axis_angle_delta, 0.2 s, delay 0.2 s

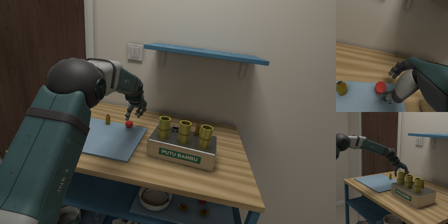R 730 277 78, 5 39 -92, 99 -13 0, 51, tips 15 14 125, 24 80 125, 7 80 125. Camera 39 -225 458, 84 39 -37, 46 -88 12

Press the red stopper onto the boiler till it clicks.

position: 0.1 0.5 -1.2; rotation: 0.00 -0.01 1.00 0.5; gripper: 4.4; thumb: 0.0 0.3 0.0; index: -0.1 -0.3 0.0; middle: 0.0 -0.3 0.0
